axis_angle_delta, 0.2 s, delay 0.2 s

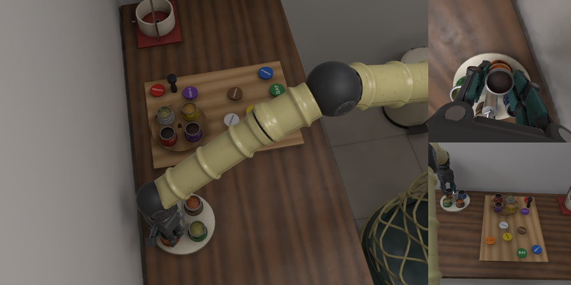R 965 -277 58, -1 0 -100, 51 -86 0, 45. Base. Camera 974 215 1341, -16 -47 -87, -91 41 -5

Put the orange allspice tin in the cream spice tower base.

position: -0.1 0.0 -1.1; rotation: -0.50 -0.77 -0.40 0.1; gripper: 3.2
base: 0.0 0.0 0.0
